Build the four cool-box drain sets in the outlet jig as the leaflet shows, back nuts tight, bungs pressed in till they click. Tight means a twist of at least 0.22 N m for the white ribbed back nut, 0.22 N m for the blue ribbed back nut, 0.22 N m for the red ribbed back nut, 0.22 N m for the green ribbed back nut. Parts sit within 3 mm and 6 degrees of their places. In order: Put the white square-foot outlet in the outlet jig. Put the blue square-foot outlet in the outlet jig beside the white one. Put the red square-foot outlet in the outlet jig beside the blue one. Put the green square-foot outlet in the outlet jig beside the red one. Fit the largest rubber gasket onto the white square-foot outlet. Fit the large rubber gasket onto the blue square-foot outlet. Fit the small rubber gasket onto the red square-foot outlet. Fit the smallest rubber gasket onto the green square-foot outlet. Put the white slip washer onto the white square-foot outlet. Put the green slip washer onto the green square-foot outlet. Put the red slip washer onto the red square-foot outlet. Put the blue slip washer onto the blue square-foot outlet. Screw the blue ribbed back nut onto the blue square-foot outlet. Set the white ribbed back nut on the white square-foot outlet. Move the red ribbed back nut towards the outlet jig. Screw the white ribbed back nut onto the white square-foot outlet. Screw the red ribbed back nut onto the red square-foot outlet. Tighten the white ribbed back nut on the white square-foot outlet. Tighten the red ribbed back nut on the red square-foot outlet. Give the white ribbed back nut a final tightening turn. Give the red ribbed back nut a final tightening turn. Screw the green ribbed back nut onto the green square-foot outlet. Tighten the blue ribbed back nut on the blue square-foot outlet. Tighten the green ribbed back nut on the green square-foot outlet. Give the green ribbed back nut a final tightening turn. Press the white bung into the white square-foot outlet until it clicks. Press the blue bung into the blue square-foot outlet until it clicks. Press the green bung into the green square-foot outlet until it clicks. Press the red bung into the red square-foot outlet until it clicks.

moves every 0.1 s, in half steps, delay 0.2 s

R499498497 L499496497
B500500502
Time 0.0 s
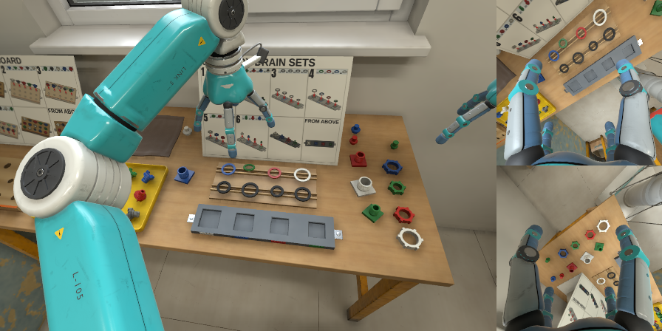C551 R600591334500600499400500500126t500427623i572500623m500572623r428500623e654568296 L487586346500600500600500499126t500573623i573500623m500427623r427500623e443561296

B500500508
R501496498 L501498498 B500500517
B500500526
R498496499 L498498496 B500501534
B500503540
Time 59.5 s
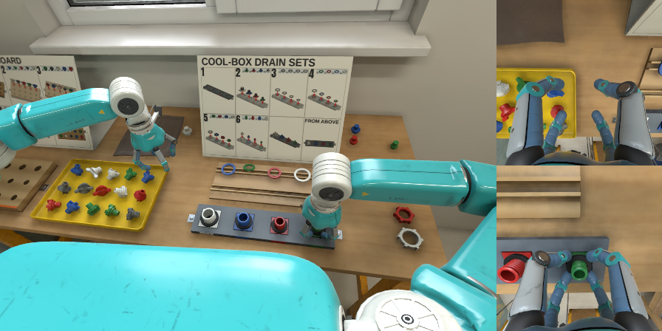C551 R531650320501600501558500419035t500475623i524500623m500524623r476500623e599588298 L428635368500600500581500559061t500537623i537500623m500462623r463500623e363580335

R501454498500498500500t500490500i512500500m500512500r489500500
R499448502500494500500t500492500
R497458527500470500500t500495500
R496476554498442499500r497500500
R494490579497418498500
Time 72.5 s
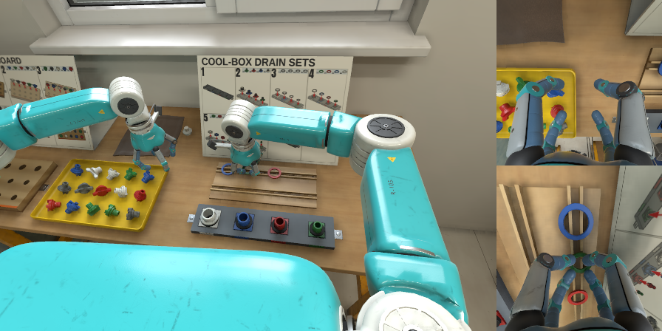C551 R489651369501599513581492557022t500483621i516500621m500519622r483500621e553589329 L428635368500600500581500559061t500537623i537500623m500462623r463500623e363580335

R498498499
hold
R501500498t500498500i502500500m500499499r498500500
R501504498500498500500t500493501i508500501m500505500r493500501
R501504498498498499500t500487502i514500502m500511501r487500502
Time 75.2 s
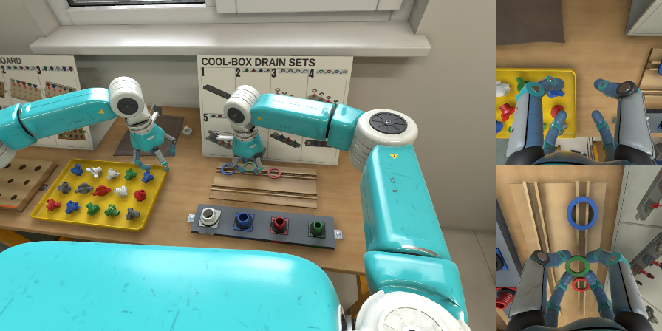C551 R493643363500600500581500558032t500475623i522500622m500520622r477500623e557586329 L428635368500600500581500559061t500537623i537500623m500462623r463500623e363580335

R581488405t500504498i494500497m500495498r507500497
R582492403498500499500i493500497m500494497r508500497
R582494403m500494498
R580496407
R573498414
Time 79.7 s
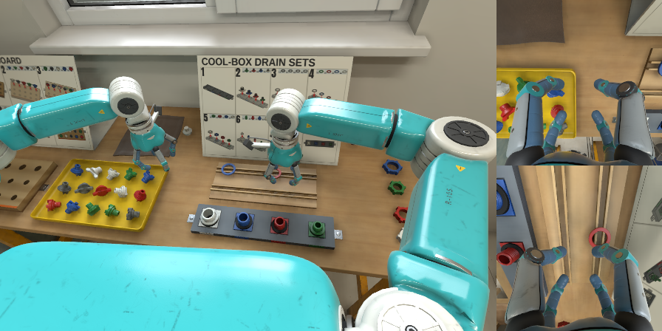C551 R511643360500600500581500558053t500467623i533500623m500533623r467500623e572586322 L428635368500600500581500559061t500537623i537500623m500462623r463500623e363580335

R492518516
hold
R500498500
hold
R499500497
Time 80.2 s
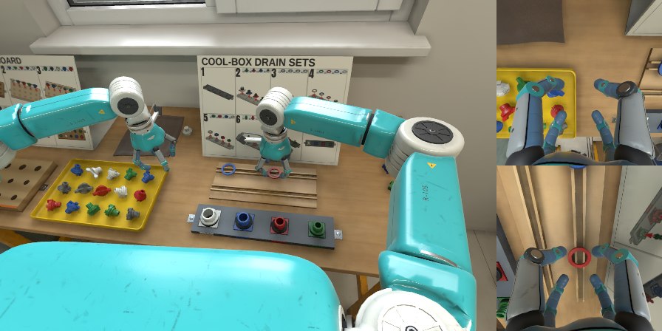C551 R508647365500600500582500558053t500467623i533500623m500533623r467500623e568588324 L428635368500600500581500559061t500537623i537500623m500462623r463500623e363580335

R499510497
R498520499
R498522499
R500518500
R500510500
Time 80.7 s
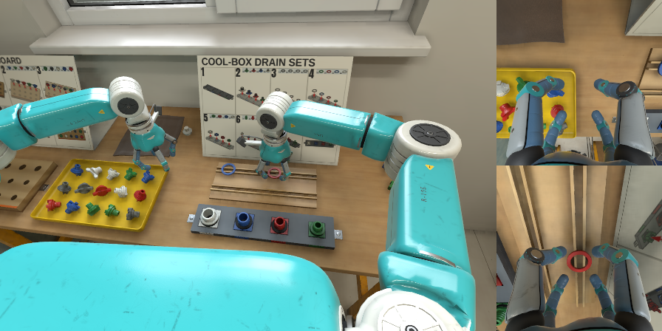C551 R508651365500600500582500558053t500467623i533500623m500533623r467500623e568590324 L428635368500600500581500559061t500537623i537500623m500462623r463500623e363580335

hold
hold
hold
Rt500508500i491500500m500491500r508500500 Lt500499500i498500500m500502500r502500500
R501498498500498500500t500503500i497500499m500497499r502500500 Lt500495499i492500499m500508499r508500499
Rt500504499i492500498m500492498r508500498 Lt500499500i498500500m500502500r502500500
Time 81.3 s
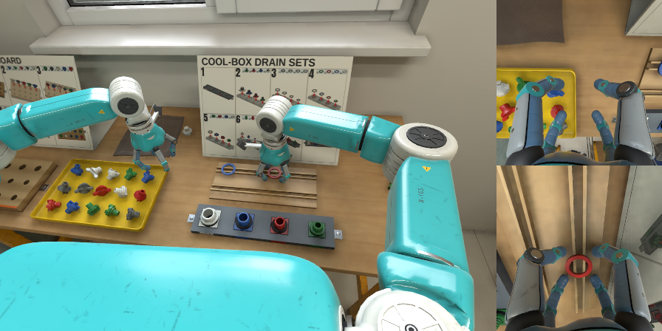C551 R508653365500600500582500558050t500468623i532500624m500532623r468500623e567591324 L428635368500600500581500559061t500537623i537500623m500463623r463500623e363580335

Rt500504500i494500500m500495500r505500500 Lt500495499i493500499m500507499r507500499
Ri496500501m500496501 Lt500501501i502500501m500498501r498500501
Ri497500501m500497501r503500501 L504498498500496500500
Ri501500500m500497500r499500500 L529502500500472500500
R499494497t500502499i494500498m500495498r505500498 L558504502500446500500i502500500
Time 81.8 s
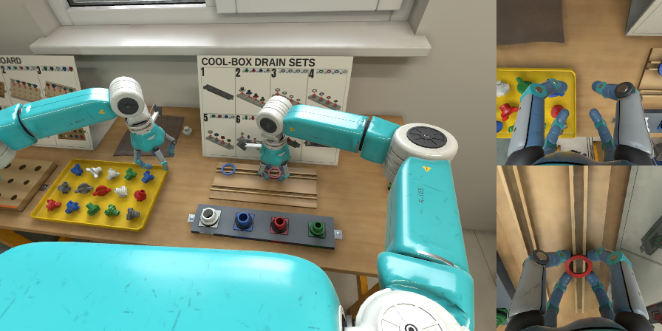C551 R508653365500600500581500558037t500474623i525500624m500525623r474500623e567591324 L428635368500600500580500560054t500534623i533500623m500466623r467500623e363580336

R501474496t500505498i490500496m500491496r509500497 L586508504500424500500
R500452486 L603510503502406501500
R501442455i492500497m500493497 L610512503502398501500
R503442423m500494498r507500498 L612512504500398500500
R502458394 L605516504500402500500
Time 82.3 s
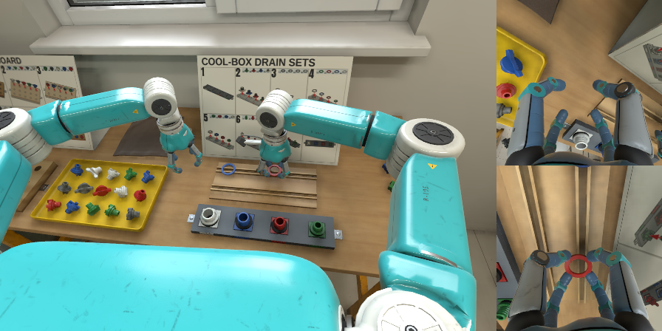C551 R508645361500600500581500558035t500475623i524500623m500523622r475500623e570587323 L452638369500600500519500598057t500535623i535500623m500465623r465500623e384583342

R501478377e542482475 L593522503500408500500
R503490378500500500500 L568530502500426500500
R503496390 L540530500503446499500
R501506415 L517520499503470499500
R499510442 L506504499
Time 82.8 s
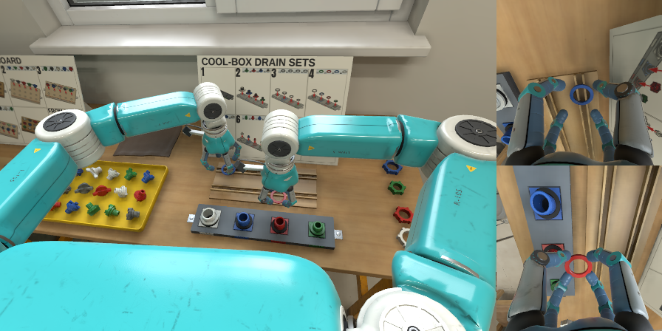C551 R509639331499600501581500558035t500475623i524500623m500523623r475500623e580583317 L473645370500600500446500584057t500535623i535500623m500465623r465500623e406587342

R500508471
R499502490
L498496499500500500500
hold
hold
hold
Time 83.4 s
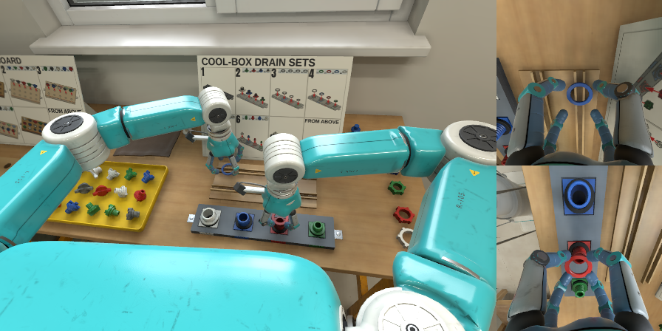C551 R508641323499600500581500558035t500475623i524500623m500523623r475500623e581585317 L474646370500600500442500582057t500535623i535500623m500465623r465500623e407588342

R500510500 L501516498
R499522502502500501500 L504532498
R499522502 L504524498
R500514500 L501506498
R501510498
R501510498i493499497r508499497
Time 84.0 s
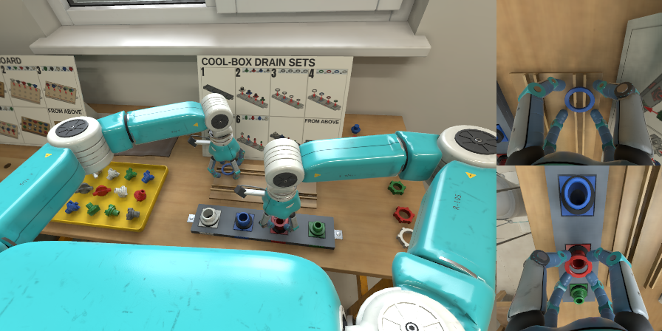C551 R508645323499600501581500558035t500475623i524500623m500523623r475500623e581588316 L475651370500600500442500582057t500535623i535500623m500465623r465500623e408590341

R499512497
R499514497i493499497r508499497
R498514499i492499498r507499498
R500512500i492499498r507499498
R500506500i492499498r507499498
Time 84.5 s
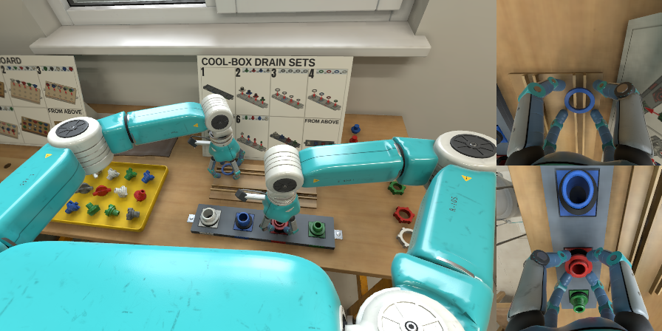C551 R508649323499600501581500558035t500475623i524500623m500523623r476500623e581590316 L475651370500600500442500582057t500535623i535500623m500465623r465500623e408590341

Ri492499497r507499497
R499500497i493499497r507499497
Ri493499497r507499497
Ri494499498m500495498r506499498 Lt500495500i496500500m500505500r505500500
Rt500501500i498500500m500498500r502500500 Lt500489500i489500500m500511500r511500500
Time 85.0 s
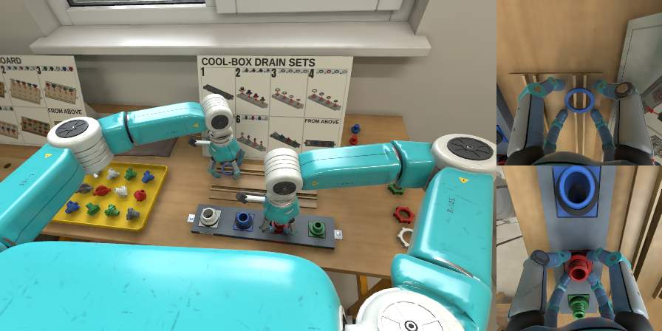C551 R508651323499600501581500558035t500475623i524500623m500523623r476500622e581591316 L475651370500600500442500582057t500535623i535500623m500465623r465500623e408590341

R500496500500498500500t500499500i501500500m500501500r499500500 L500496500500498500500t500496499i494500499m500506499r506500499
Rt500498500i502500500m500502500r498500500 Lt500497500i498500500m500503500r503500500
R500494500t500496500i503500500m500503500r497500500 L501498498t500499500i499500500m500501500r502500500
R501482498t500495500i504500500m500504500r496500500 Lt500494499i494500499m500507498r507500498
R499468497t500490500i512500500m500512500r490500500 Lt500497500i497500500m500503500r503500500
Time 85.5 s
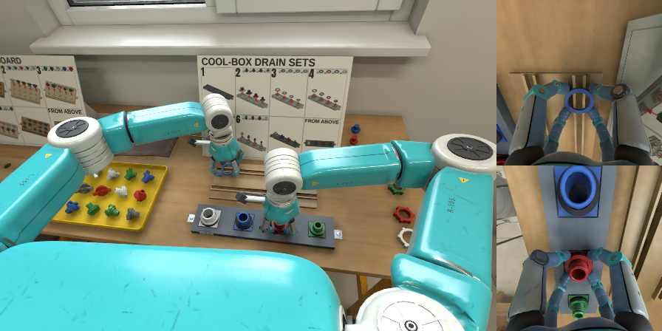C551 R508650323499600501581500559038t500473623i525500623m500525623r474500622e581591316 L475651370500600500442500581043t500528623i529500623m500472623r472500623e408590341

R499454497 Lt500498499m500503499r503500499
R506446499r492500500 L499494497t500495498i493500498m500507498r507500498
R530456512500502500500r496500501 L501478496500502500500i492500497m500509497r509500497
R556474527500504500500m500502500 L501460491r508500497
R585488541500506500500 L508448469500506500500
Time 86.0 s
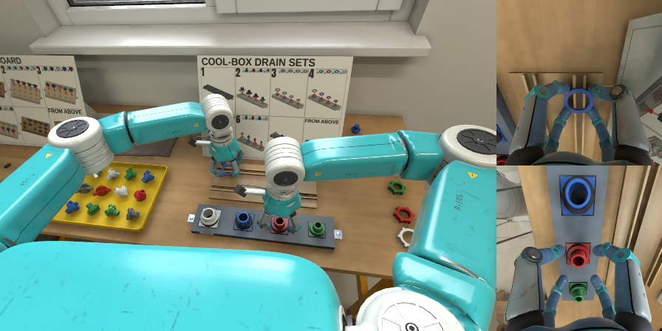C551 R510640324499600501581500559060t500463623i537500623m500536623r464500623e583584315 L475651370500600500442500581039t500526623i527500623m500474623r475500623e408589342

R603498551498506499500 L517448444500508500500
R612502556498506499500 L524458420500508500500
R616502556500506500500 L527472400499510502500
R618502558501506498500e538480446 L529484390499512502500
R618502558501506498500 L530490391499512502500
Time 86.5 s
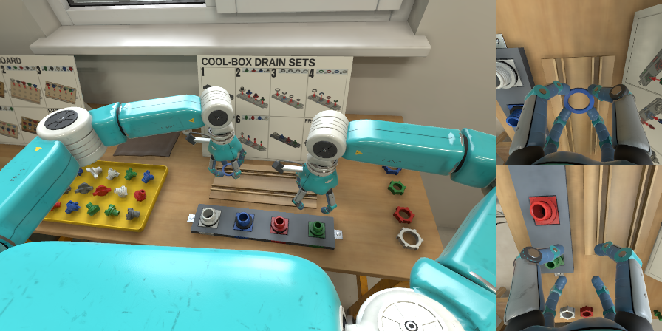C551 R535639337499600500584501554061t500463623i538500623m500537623r463500623e599580298 L478639356500600500447500585038t500526623i527500623m500474623r475500623e407584342

R615502558500506500500 L526494402499510502500
R617502559500506500500 L521498416499508502500
R617502559501506498500 L517504437497506501500
R614502555501506498500 L512510455498504499500
R605508552501506498500 L506506476500502500500
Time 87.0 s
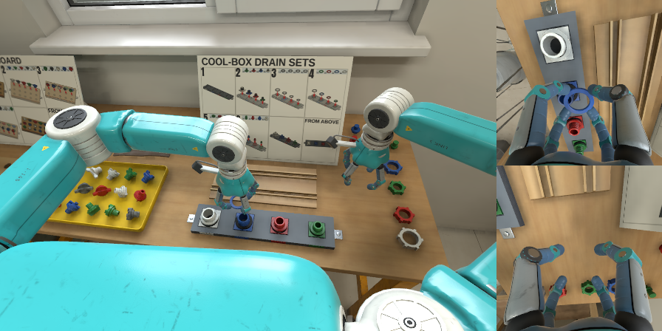C551 R568641353499600500587501549061t500463623i538500623m500537623r463500623e604578290 L485638330498600500455499589038t500526623i527500623m500474623r475500623e414584341

R592516546501504498500 L503500492500502500500
R565528533501504498500
R537532520
R516520508
R504504501
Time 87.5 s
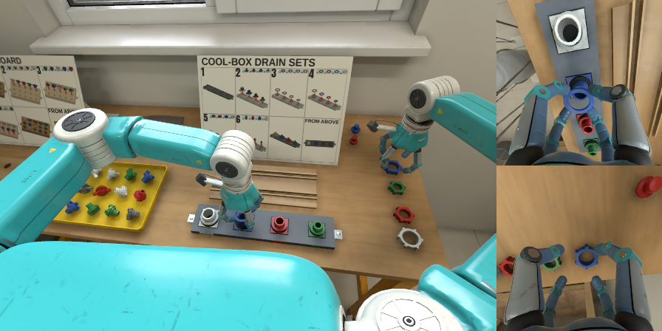C551 R592647365500600500589500545061t500463623i538500623m500537623r463500623e602583294 L486640326498600500457500590038t500526623i527500623m500474623r475500623e415585341

R499498497500500500500
hold
hold
R498508503500496500500 L500508500
R497520508500492500500 L499520502502500501500
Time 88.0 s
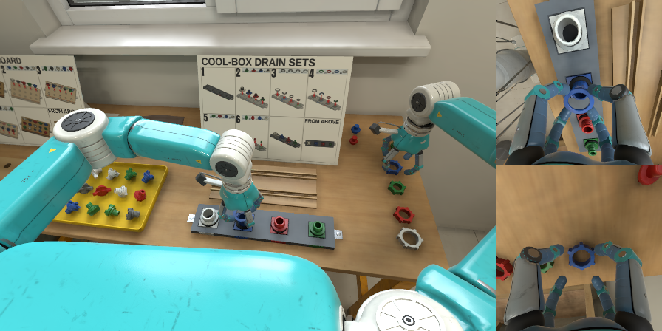C551 R593649366500600500589500545061t500463623i538500623m500537623r463500623e601583295 L486640326498600499457500590038t500526623i527500623m500474623r475500623e415585341

R499526504500494500500 L500522500
R500522500 L501514498
R499510497 L499508497
L498510499
L498512499
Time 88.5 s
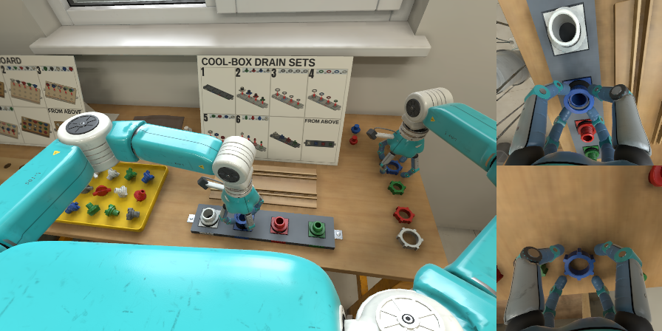C551 R593654367500600500587500549061t500463623i538500623m500537623r463500623e600586296 L486645326498600500457499590038t500526623i527500623m500474623r475500623e416587340

L499512497
L501512498
L501512498
L500506500
L498500499
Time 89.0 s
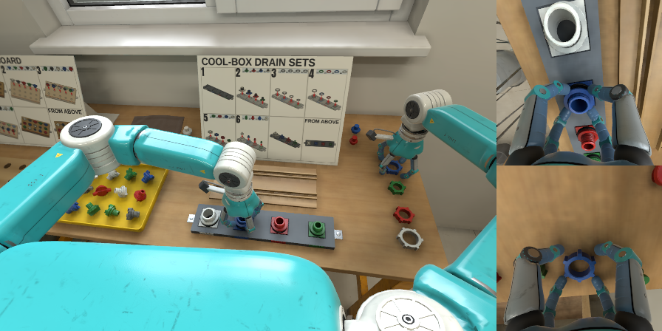C551 R593655367500600500587500549061t500463623i538500623m500537623r463500623e600586296 L486649326498600500457499590038t500526623i527500623m500474623r475500623e416590340

hold
hold
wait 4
R500496500500498500500t500502500i497500500m500498500r503500500 Lt500496499i494500498m500507498r506500498
Rt500510500i489500500m500489500r511500500 L499498497499498502500t500498499i498500499m500503499r502500499
Rt500511500i488500500m500488500r512500500 Lt500501500i501500500m500499500r499500500
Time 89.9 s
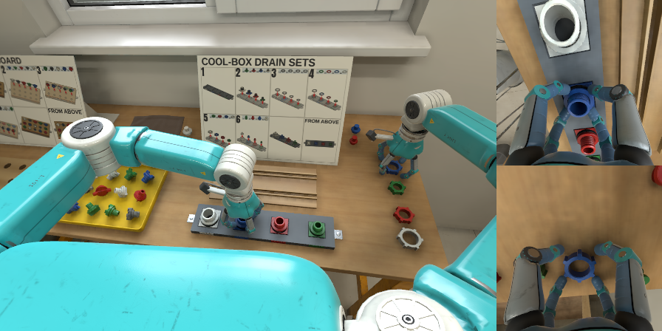C551 R593655367500600500587500549061t500463623i537500623m500537623r463500623e600586296 L486649327498600500457499590038t500526623i527500623m500474623r475500622e416590340

Rt500506500i494500500m500494500r502500499 L499496497t500502500i502500500m500498500r498500500
Rt500504499i493500498m500494498r508500497 L499482497t500503500i503500500m500497500r497500500
R499494497500498500500t500508497i487500495m500487495r515500494 L501466498t500504500i504500500m500496500r496500500
R499476497500492500500t500512495i480500492m500481492r522500492 L500452500t500506500i506500500m500493500r493500500
R493454496501482498500r518500493 L496446499t500505500
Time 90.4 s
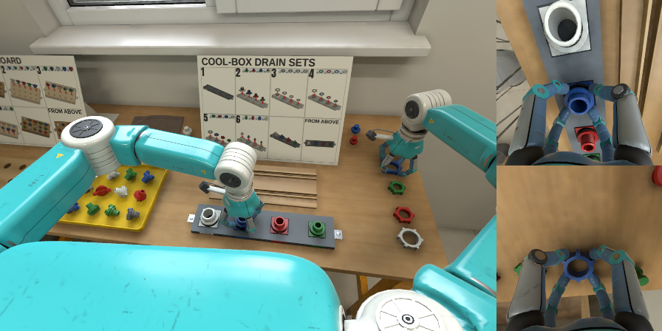C551 R593654367500600500587500550042t500472622i528500623m500528622r473500622e600586296 L486646326498600500456499590045t500529623i530500623m500471623r472500623e416588340

R476436489501466498500 L478450505t500504500
R454432479500452500500t500511496i481500492m500483493r518500493 L454460513r497500500
R423446469500440500500 L425472523501500498500
R399466461500432500500 L408482528
R390480457498430499500 L395488532
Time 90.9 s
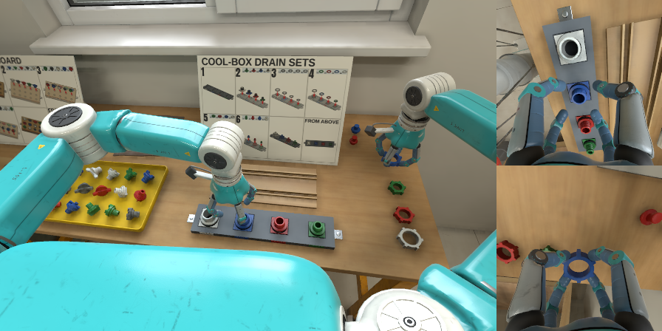C551 R583641363500600501563500577038t500474622i526500622m500526622r475500622e602579293 L477635330498600500456499590056t500535623i534500623m500465623r465500623e406582342

R388490456498430499500 L390490533
R386494455500430500500 L387492534498500499500
R386494455500430500500 L387492534
R386494455499430502500 L387492534500500500500
R386494455499430502500e466504545 L390492533
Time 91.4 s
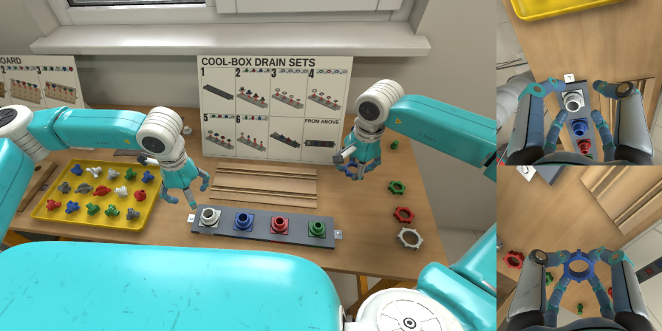C551 R552638352501600501501499600038t500474622i526500622m500526622r475500622e600580297 L447633340500600500456500590056t500535623i535500623m500465623r465500623e374581340

R386494455500430500500 L399496530500500500500
R388494456500430500500 L414500525
R388494456498430499500 L435506520
R388494456498432499500 L456510512
R386494455500432500500 L477506506
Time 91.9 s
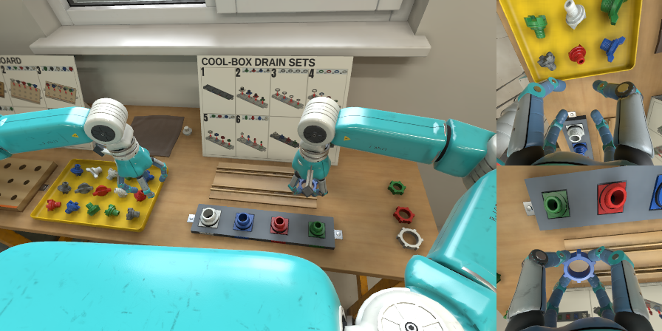C551 R521637340500600500438500579038t500474622i526500622m500526622r475500622e587582311 L422634348500600500456500590056t500535623i535500623m500465623r465500623e352579329

R388494456500432500500
R400496459500436500500
R411500464499444502500
R432506472499458502500
R455512480500470500500
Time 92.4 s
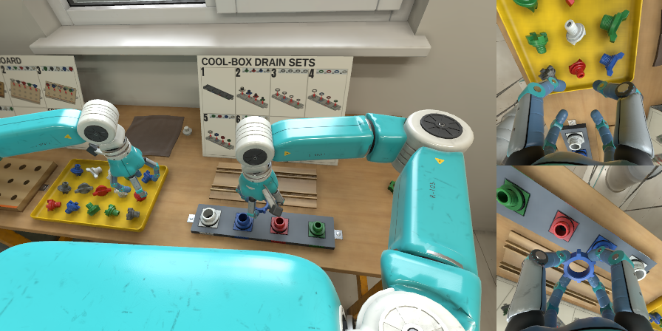C551 R492637329500600500404500529038t500474622i526500622m500526622r475500622e564585326 L419635349500600500456500590056t500535623i535500623m500465623r465500623e350580327

R478508490500484500500
R493500496
R499496497502500501500
R501496498
R500496500500500500500
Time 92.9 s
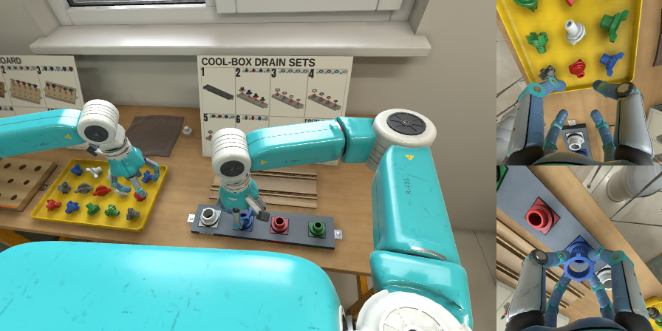C551 R486639326500600500401500515038t500474622i526500622m500526622r475500622e558586328 L419635349500600500456500590056t500535623i535500623m500465623r465500623e350580328

Rm501482493r519500492
R501498498500498500500m501482493
R498510499498492499500m501482493
R497522501497488498500m501482493
R497522501498490499500m501482493
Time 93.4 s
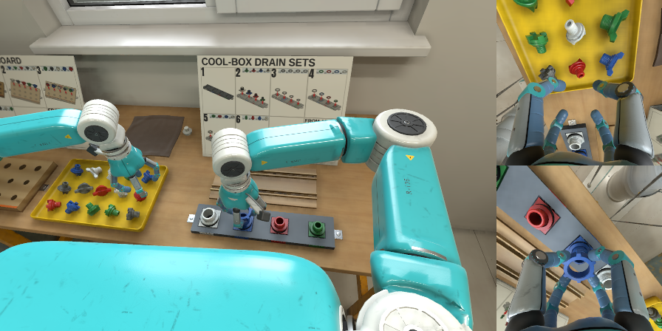C551 R486640326500600499401500512038t500474622i526500622m500526622r475500622e558587328 L419635349500600500456500590056t500535623i535500623m500465623r465500623e350579328

R499514497m501482493
R499512497m501482493
R499512497m501482493
R501506498m501482493
Rm501482493
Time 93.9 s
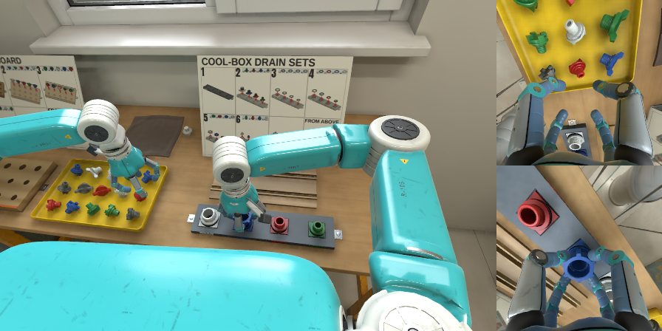C551 R485646326501600499400501508038t500474622i526500622m500526622r475500622e558590328 L419635349500600500456500590056t500535623i535500623m500465623r465500623e350580328

Rm501482493
Rm502482493
R501498498500508500500m502482493
R501500498500548500500m502482493
R501500498500588500500m502482493
R501500498500608500500m502482493
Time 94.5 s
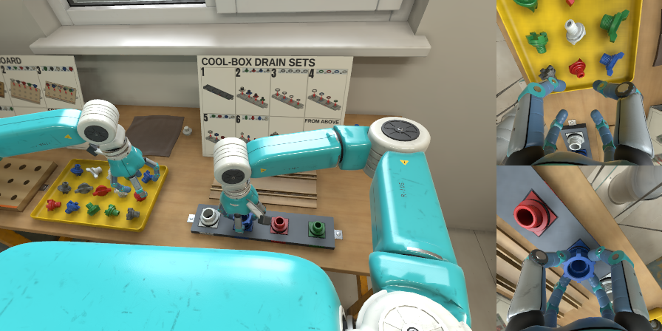C551 R485646326500600499403500522038t500474622i526500622m500526622r475500622e558591328 L419635349500600500456500590056t500535623i535500623m500465623r465500623e350580328

R501500498500612500500m502482493
R501500498500614500500m502482493
R501500498500614500500m502482493
R501500498499614502500m502482493
R499500497501614503500m502482493
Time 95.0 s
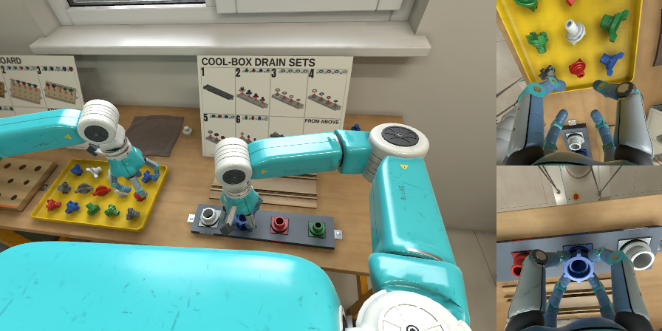C551 R486646327499600499469500595038t500474622i526500622m500526622r475500622e558594327 L419635349500600500456500590056t500535623i535500623m500465623r465500623e350580328

R499500497500614500500m502482493
R499500497499612502500m502482493
R499500497501612503500m502482493
R499500497502614501500m502482493
R499500497500614500500m502482493
